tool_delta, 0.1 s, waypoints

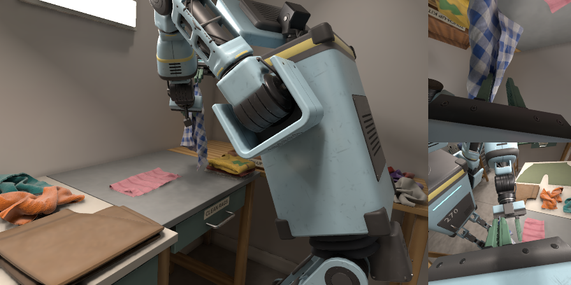R -65 -31 1085, -1 52 -85, -100 1 1, 3. L -89 101 1075, 6 43 90, -100 0 7, 30. Base. Camera 1192, 1 19 98, 100 -7 0

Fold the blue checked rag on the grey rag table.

R501500500500500500501 L516500504503500501500 B500500500
